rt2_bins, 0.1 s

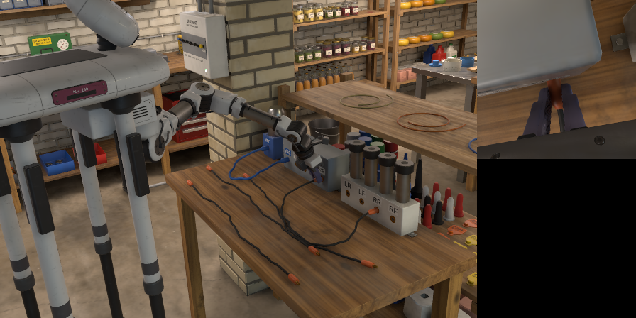R 846 -158 52, 40 -7 -91, -24 -97 -3, 15. Base. Camera -484 -1316 858, 59 71 -38, 75 -66 -6

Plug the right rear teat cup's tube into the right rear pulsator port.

0 128 128 128 128 128 128 255 128 128 128
